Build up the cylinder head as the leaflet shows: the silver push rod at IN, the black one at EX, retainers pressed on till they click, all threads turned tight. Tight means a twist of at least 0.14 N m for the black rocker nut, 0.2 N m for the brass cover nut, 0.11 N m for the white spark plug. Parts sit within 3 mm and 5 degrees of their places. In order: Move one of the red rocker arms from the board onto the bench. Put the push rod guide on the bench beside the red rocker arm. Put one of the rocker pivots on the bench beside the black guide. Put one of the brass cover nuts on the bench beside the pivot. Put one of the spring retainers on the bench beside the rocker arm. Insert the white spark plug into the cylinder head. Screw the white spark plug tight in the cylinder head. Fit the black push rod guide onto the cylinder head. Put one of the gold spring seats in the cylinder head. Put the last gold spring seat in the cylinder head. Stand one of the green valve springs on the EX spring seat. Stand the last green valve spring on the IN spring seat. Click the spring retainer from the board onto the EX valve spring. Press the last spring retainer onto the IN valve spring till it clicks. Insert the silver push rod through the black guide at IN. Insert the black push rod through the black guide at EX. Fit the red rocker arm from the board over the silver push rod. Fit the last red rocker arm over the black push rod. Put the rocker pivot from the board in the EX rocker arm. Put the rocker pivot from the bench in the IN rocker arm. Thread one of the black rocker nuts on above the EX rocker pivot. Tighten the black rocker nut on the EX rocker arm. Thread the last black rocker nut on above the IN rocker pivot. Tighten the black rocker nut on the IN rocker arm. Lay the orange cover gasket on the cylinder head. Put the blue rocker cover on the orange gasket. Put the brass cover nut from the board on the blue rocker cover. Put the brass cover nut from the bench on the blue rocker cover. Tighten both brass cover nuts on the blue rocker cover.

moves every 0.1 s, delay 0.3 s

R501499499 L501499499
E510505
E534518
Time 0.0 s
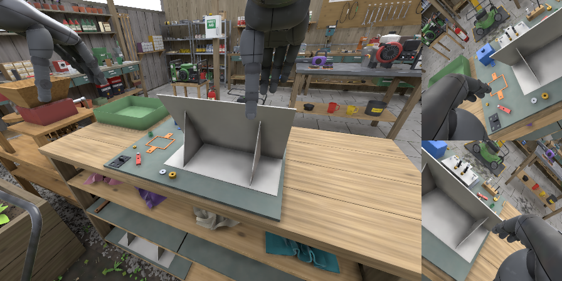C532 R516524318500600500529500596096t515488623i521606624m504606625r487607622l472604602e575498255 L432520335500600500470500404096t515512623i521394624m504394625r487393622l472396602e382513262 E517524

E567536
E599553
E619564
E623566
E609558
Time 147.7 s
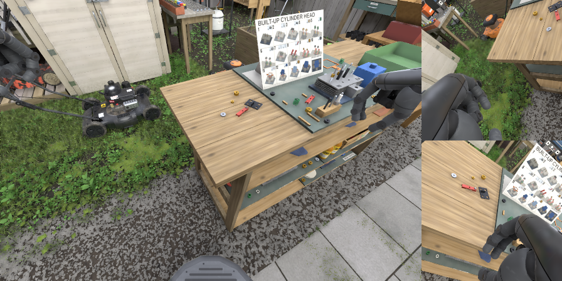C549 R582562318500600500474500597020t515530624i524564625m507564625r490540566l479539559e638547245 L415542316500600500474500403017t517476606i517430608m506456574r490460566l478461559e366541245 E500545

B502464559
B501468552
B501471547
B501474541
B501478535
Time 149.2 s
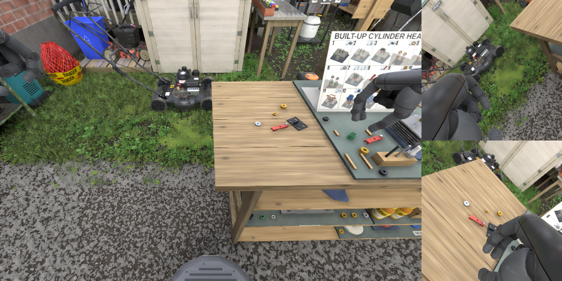C549 R582562318500600500474500597020t515530624i524564625m507564625r490540566l479539559e638547241 L416543315500600500474500403017t517476606i517430608m506456574r490460566l478461559e366541249 E500545

B500465500
B501461500
B502456501
B501451500
B500447500
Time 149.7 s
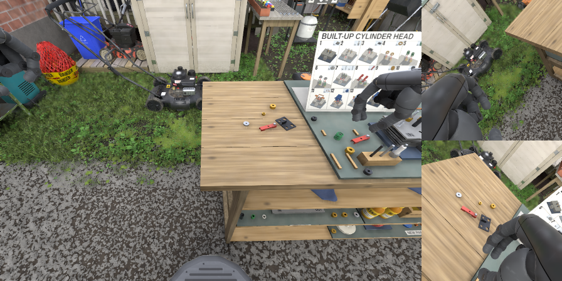C549 R583562318500600500474500597020t515530624i524564625m507564625r490540566l479539559e637547242 L416542316500600500474500403017t517476606i517430608m506456574r490460566l478461559e365541249 E500545

B500444500
B500440500
B500437499
B500435499
B500434500
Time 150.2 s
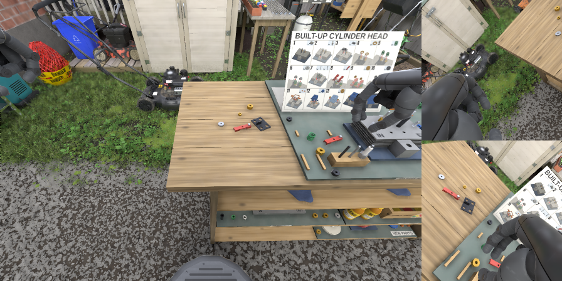C549 R582562318500600499474500597020t515530624i524564625m507564625r490540566l479539559e636547241 L416543315500600500474500403017t517476606i517430608m506456574r490460566l478461559e365541248 E500545

B501432500
B501432500
B501432500
B502431497
B501434499
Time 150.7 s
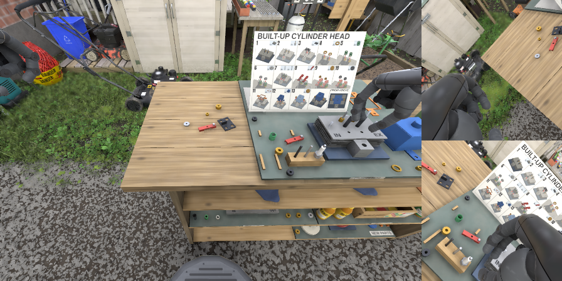C549 R582562318500600500474500597020t515530624i524564625m507564625r490540566l479539559e639547241 L415542315500600500474500403017t517476606i517430608m506456574r490460566l478461559e367541248 E500545

B501435501
B500438501
B500439501
B499442500
B500445500
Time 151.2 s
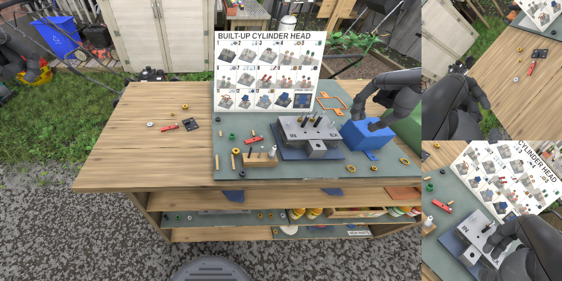C549 R582562318500600499474501597020t515530624i524564625m507564625r490540566l479539559e639547241 L415542315500600500474500403017t517476606i517430608m506456574r490460566l478461559e367541248 E500545

B501449501
B501455500
B501460500
B500466500
B500470500
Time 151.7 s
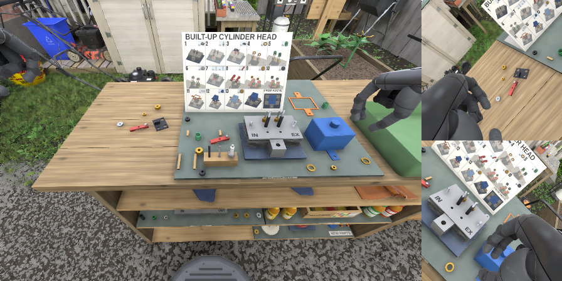C549 R582563318499600500474500597020t515530624i524564625m507564625r490540566l479539559e638547242 L415542316499600500474500403017t517476606i517430608m506456574r490460566l478461559e366541249 E500545

B499476500
B500482500
B500488500
B500493500
B501494500
